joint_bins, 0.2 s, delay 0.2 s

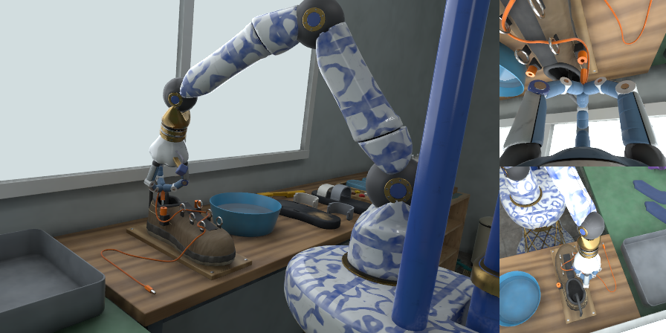R joints -29 27 -4 100 -17 40 -7, 563 177 147, 33 -9 -94, 69 70 18, 0, tips 0 -8 133, 7 5 133, -6 3 132. Torso joints 500. Base. Camera -271 763 431, 67 -72 -20, -71 -69 9

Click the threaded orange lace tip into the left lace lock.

128 129 128 129 128 126 128 0 128 128 128 128 128 128 128 128 128 128 128 128 128
